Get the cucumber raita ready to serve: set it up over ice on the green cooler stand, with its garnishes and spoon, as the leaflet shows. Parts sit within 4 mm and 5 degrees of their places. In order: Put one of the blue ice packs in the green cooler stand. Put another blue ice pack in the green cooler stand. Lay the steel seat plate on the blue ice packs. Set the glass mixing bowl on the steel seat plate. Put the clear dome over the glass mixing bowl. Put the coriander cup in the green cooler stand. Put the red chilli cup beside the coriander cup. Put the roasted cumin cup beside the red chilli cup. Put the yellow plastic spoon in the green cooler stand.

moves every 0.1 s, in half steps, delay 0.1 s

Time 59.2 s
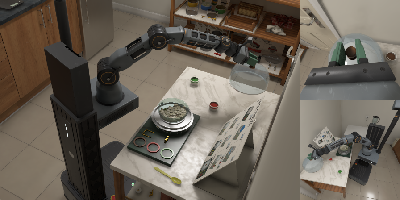C541 R640742603589542481479500402027e511700604

R401488449500532500500
R401496446500536500500
R401500446500536500500
R400502445500536500500
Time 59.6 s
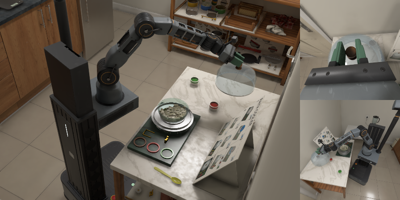C541 R618739592581541459455500411027e496688603

R398500446501536499500
R398500446501536499500
R398500446500536500500
R398500446500536500500
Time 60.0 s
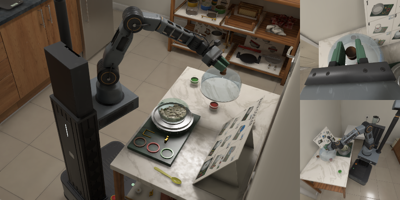C541 R595739580568541439433501425027e483681601

R398502446501536501500
R397500447500538500500
R397500447500538500500
R397500447500536500500
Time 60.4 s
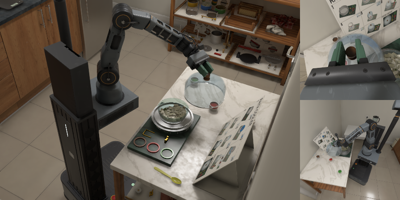C541 R572739568550541423416501446027e472678599

R396500446500536500500
R396502449500536500500
R401514452500536500500
R411528456499532501500
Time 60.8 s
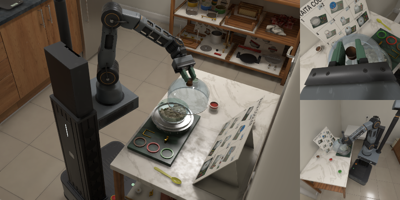C541 R549740557528541413405501469027e461676598

R435546469500524503500
R459560481501514501500
R483560491500508500500
R494548497
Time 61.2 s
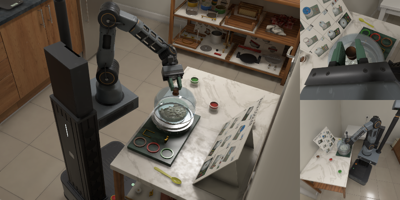C541 R536750551515541410401500484027e465677597

R497526500
R500508500501500501500
R500500500
hold
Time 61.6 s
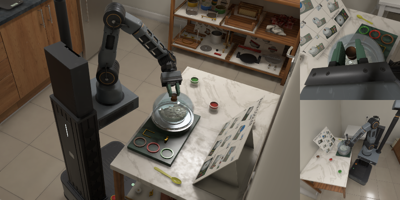C541 R536755551514541410401500485027e467677597

R499498501
R500496508
R500496514
R501500513497500500500
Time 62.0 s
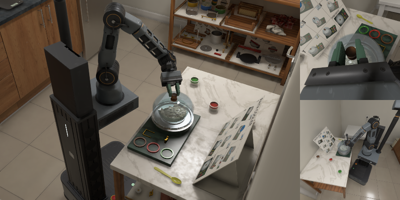C541 R536755552514541410401500485027e467677598

R501506507
R501514504
R500516503
R500514500
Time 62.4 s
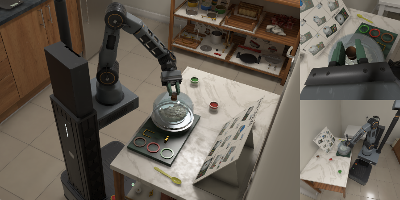C541 R536757554514540409401500485027e470677598

R500512500
hold
hold
hold
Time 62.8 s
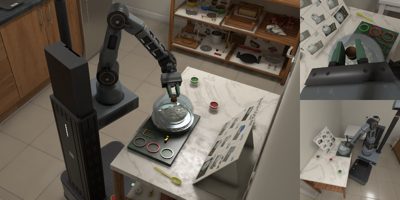C541 R536759554514540409401499485027e471678598

R499502499501500499519
hold
hold
hold
hold
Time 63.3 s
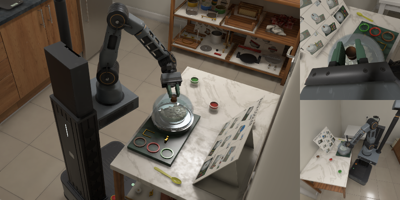C541 R536759554514540409401499485034e471678598

R500500500
hold
hold
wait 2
R500482500
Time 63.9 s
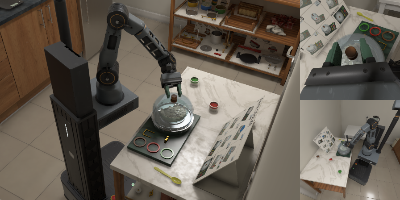C541 R536759554514540409401500485046e471678598

R500462503
R507458516501492501500
R518466533504484501504
R528492554504474501500
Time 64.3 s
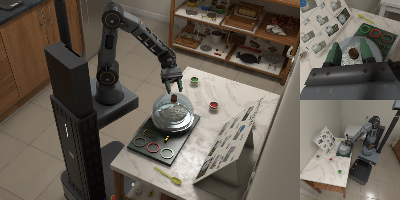C541 R538751557519542411402500479046e463677598

R535520567507468501506
R538534572508466503500
R537536574507464504503
R537536574507464504500
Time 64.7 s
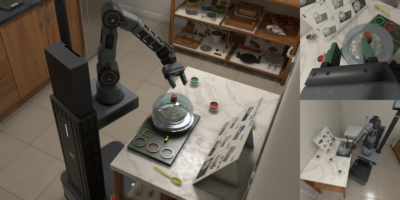C541 R546757573540547421411499455055e464677599

R537536574510464504500
R538538575508464506500
R535536575507464507504
R535536575507464507500
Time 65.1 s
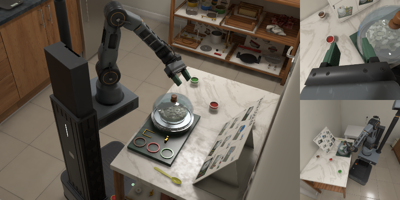C541 R554765589557553437426499433059e469678602

R535536575507464507503
R535536575507464507500
R534536576506464506500
R532536575506464506500
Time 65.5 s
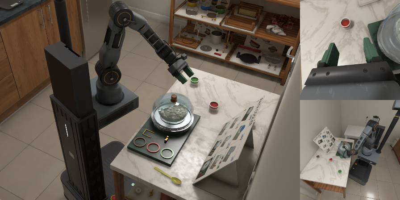C541 R561772605569558456447499415062e476679606

R534536576506464509505
R532536575504464510500
R532536575503464508500
R532536575503464508500
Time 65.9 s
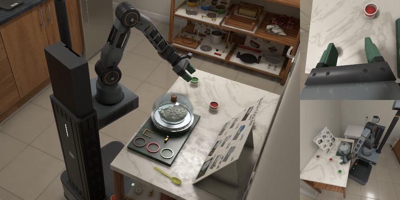C541 R569780622574564477471499404067e483683611

R531536574503464508505
R528534571503464508500
R525532565501468507500
R518534544500478506500
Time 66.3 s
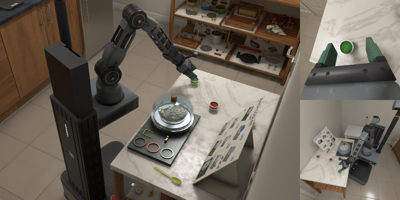C541 R575787638573568497497500400072e491687616

R510536524501488504500
R504522510
R500508503500498500500
hold
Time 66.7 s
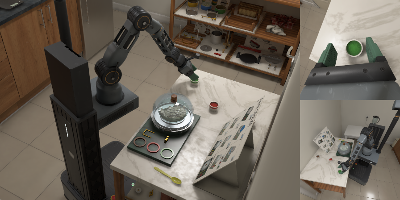C541 R577792641572569501502500400072e495690617

hold
R510508493
R517518489
R514532492
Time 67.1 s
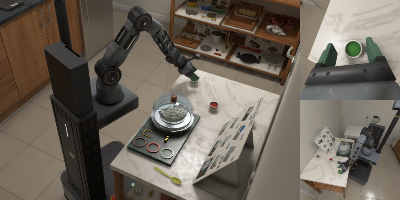C541 R578794640572570502502500400072e497691618

R506540494
R501534499
R500522500
R500510500
